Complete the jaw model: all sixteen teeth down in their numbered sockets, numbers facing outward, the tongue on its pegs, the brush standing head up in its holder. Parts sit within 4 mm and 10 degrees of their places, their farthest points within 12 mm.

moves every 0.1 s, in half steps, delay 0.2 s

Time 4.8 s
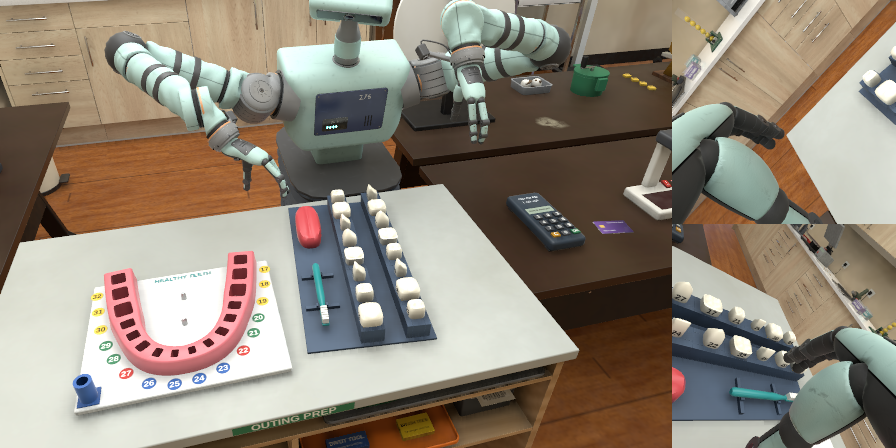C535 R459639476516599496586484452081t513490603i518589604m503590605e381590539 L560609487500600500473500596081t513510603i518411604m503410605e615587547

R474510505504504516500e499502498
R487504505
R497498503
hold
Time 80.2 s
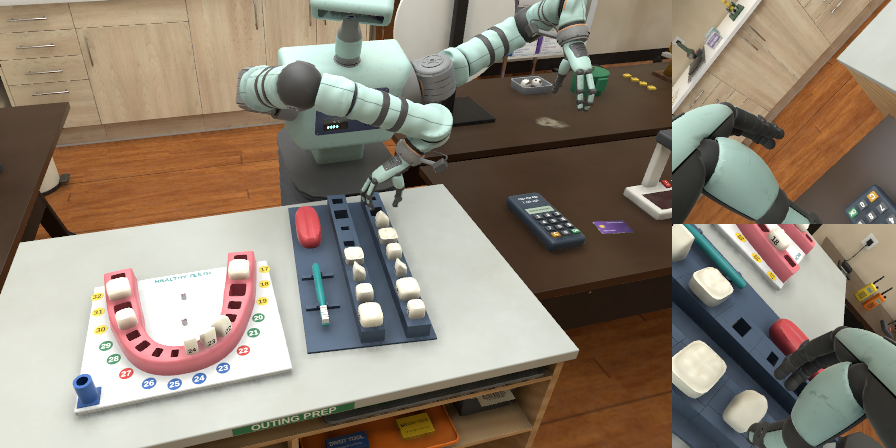C535 R523658494500600500401500484041t512513604i518567605m503566605e478590494 L624609526500600500473500596081t513510603i518411604m503410605e624593617

R496540499i500495500m500495500
R498528501t500505500i500495500m500495500
R498516501t500504500i500495500m500495500
R497506503t500504500i500495500m500495500
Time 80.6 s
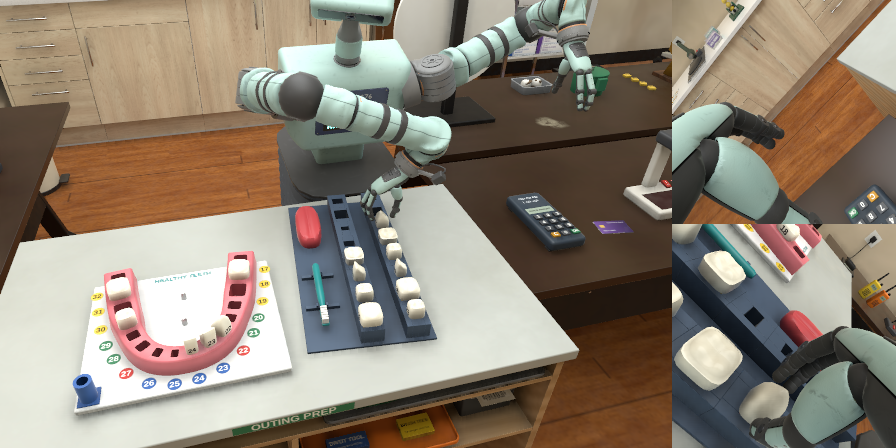C535 R523666493500600500401500484033t512517604i518563605m503562605e479596492 L624609526500600500473500596081t513510603i518411604m503410605e624593617

R497502503t500504500i500495500m500494500
Rt500501500i500499500m500499500
R498498501t501507498i500496499m500498499
Rt501514496i500493498m500497498
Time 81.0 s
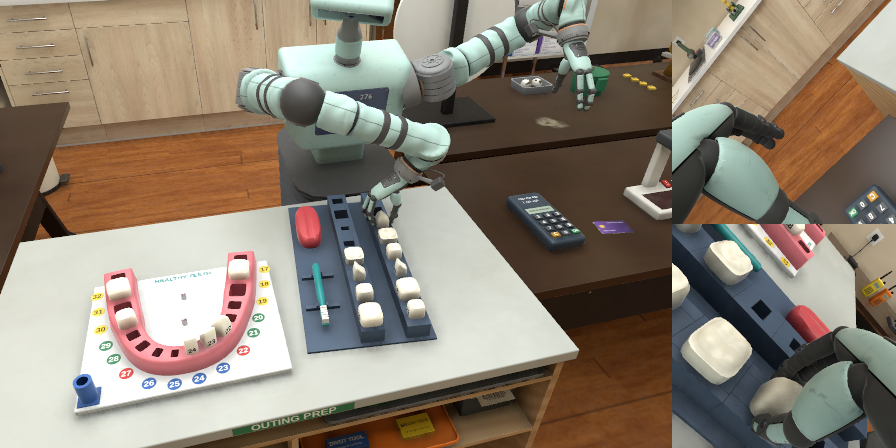C535 R523669493500600500401500484025t512519605i518557606m503557606e480598492 L624609526500600500473500596081t513510603i518411604m503410605e624593617

Rt502517495i500491497m500495498
hold
R496488501t501516496i499490497m500493498
R496476501
R498450501
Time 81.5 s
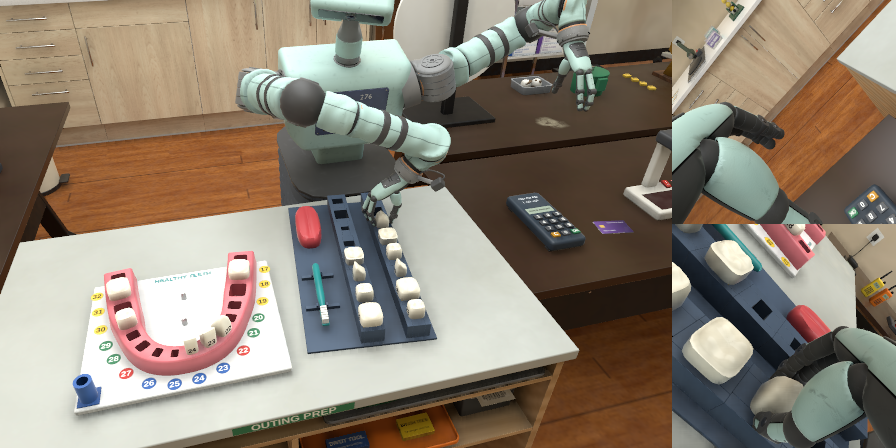C535 R523669493500600500401500484023t513521604i518557605m503558605e480598492 L624609526500600500473500596081t513510603i518411604m503410605e624593617

R498426501
R490418495
R478422487500496500500
R456446467500492500500
